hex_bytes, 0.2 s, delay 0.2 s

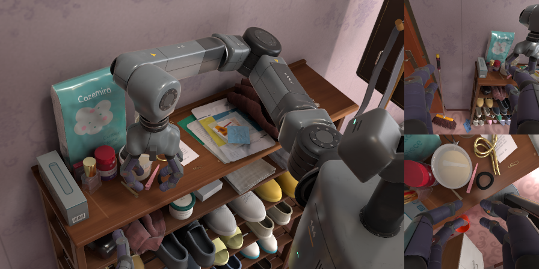R -40 884 724, -1 100 1, 100 1 5, 35, tips 22 -27 176, 22 27 176, -22 27 176, -22 -27 176. L -147 754 411, -50 30 81, 84 -5 54, 151, tips 22 88 176, 22 -88 176, -22 -88 176, -22 88 176. Camera 974, 6 71 70, 100 -9 0

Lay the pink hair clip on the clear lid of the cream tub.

8197D78BE7ED7FE807C41800800800800800800800800800800800800800800800800800800000800800800800800800800800800800800800
